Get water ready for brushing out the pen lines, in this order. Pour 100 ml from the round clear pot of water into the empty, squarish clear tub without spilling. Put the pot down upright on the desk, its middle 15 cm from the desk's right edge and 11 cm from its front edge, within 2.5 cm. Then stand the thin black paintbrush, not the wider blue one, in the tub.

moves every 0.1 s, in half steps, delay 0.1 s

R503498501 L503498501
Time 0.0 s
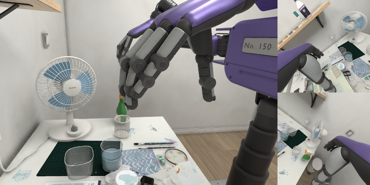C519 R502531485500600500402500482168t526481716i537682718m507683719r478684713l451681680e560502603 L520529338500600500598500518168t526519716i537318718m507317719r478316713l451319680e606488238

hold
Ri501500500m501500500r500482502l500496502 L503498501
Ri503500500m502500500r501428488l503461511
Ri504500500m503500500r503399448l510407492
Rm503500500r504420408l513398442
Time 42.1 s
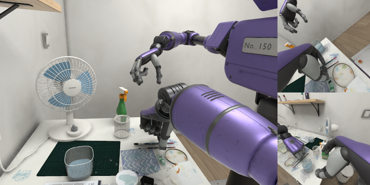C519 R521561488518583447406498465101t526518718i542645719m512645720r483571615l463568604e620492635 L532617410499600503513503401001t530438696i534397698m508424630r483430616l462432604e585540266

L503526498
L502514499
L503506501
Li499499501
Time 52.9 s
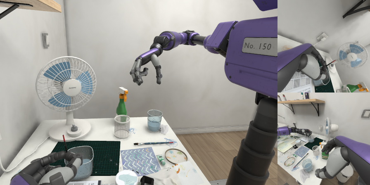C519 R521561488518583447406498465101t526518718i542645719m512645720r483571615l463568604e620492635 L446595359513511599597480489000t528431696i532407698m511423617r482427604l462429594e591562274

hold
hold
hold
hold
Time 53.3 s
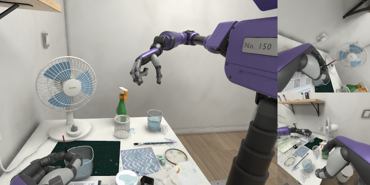C519 R521561488518583447406498465101t526518718i542645719m512645720r483571615l463568604e620492635 L446596358513510599597480489000t528431696i532407698m511423617r482427604l462429594e591563275

hold
Lt500498499i500502499
Lt501500500i500501500l500500501
Lt500502500i500498500l500500501
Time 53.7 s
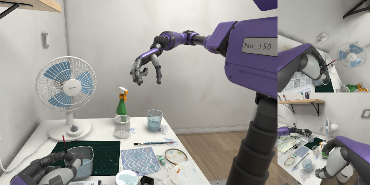C519 R521561488518583447406498465101t526518718i542645719m512645720r483571615l463568604e620492635 L446596358513510599597480489000t528431696i532407699m511423617r482427604l462429594e591563274

Lt500503500i500497500l501500500
Lt501509500i499490500m500500504r500501503l501501503
Lt501510500i498489500m500499506
Lm500498506r500499505l500501503
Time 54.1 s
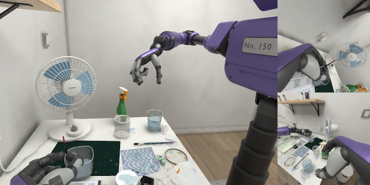C519 R521561488518583447406498465101t526518718i542645719m512645720r483571615l463568604e620492635 L446596358513510599597480489000t529438696i531399699m511423620r482427606l462430597e591563274

Lm500500504r500500503l500500503
Li500499499m500500504r500500504l501500503
Lr500500504l501500503
Lm500500503r500501503l501500503
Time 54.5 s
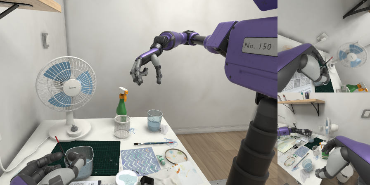C519 R521561488518583447406498465101t526518718i542645719m512645720r483571615l463568604e620492635 L446596358513510599597480489009t529443696i530393698m511423626r483427611l462431601e591563274

Lm500501503r500501502
Lr500501502l501501502
Lm499501502r500501502
Lr500501502
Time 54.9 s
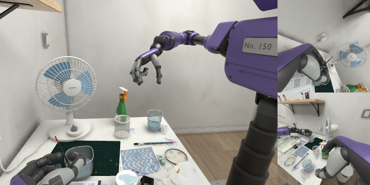C519 R521561488518583447406498465101t526518718i542645719m512645720r483571615l463568604e620492635 L446596358513510599597480489008t529443696i530393698m511424629r483428615l463431604e591563274

Lm500500501r500501501
hold
hold
hold
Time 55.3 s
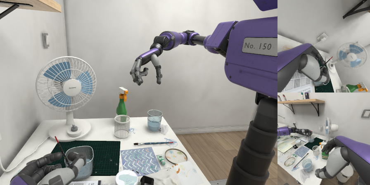C519 R521561488518583447406498465101t526518718i542645719m512645720r483571615l463568604e620492635 L446596358513510599597480489008t529443696i531393698m511424630r483429616l463432604e591563274

hold
hold
hold
hold
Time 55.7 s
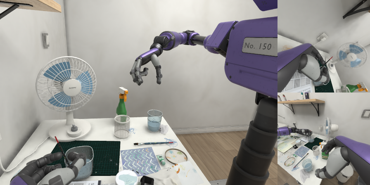C519 R521561488518583447406498465101t526518718i542645719m512645720r483571615l463568604e620492635 L446596358513510599597480489008t529443696i531393698m511424630r483429616l463432604e591563274

hold
hold
hold
hold
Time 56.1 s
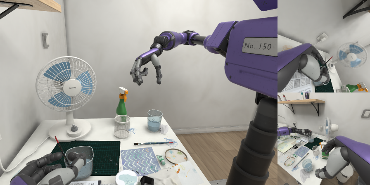C519 R521561488518583447406498465101t526518718i542645719m512645720r483571615l463568604e620492635 L446596358513510599597480489008t529443696i531393698m511424630r483429616l463432604e591563274

hold
hold
hold
hold
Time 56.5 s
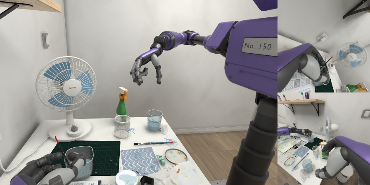C519 R521561488518583447406498465101t526518718i542645719m512645720r483571615l463568604e620492635 L446596358513510599597480489008t529443696i531393698m511424630r483429616l463432604e591563274

hold
hold
hold
hold
